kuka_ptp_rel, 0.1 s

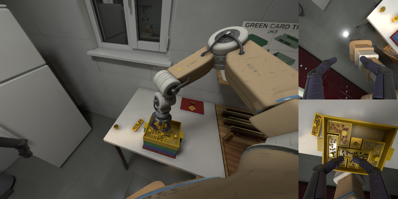R joints 105 26 -123 117 -61 -2 -56, 342 -222 970, 5 -1 -100, -60 -80 -2, 21, tips 0 -19 146, 0 18 146. L joints 129 38 -107 116 -84 31 -104, 340 264 1166, 0 0 -100, 0 -100 0, 59, tips 0 38 146, 0 -38 146. Torso joints 605. Base. Head -26 43. Camera 91 -37 1480, 66 -32 -68, -44 -90 0

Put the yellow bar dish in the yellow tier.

R: PTP_REL {A1 0.18, A2 -3.17, A3 -0.16, A4 -3.58, A5 0.19, A6 -0.26, A7 -6.66}
R: GRIP(21.0)
L: GRIP(59.8)
